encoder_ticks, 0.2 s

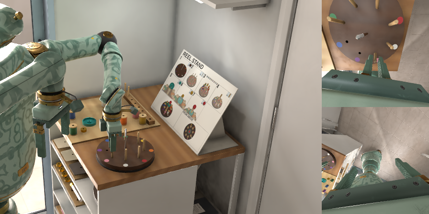R joints 130 42 -93 114 -101 122 -149, 376 -168 366, 0 0 -100, 0 -100 0, 110. L joints 96 68 -112 132 100 -88 126, 342 283 74, 1 0 -100, 57 -82 0, 16. Torso joints 351. Base. Camera 980 -1145 1086, -27 84 -47, 94 33 5
3527,2531,994,3342,901,3431,354,110,3142,2821,775,3544,3189,1050,3487,16,351,0,0,2048

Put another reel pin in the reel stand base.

3527,2531,994,3342,901,3430,354,110,3199,2841,794,3569,3271,993,3497,16,351,0,0,2048
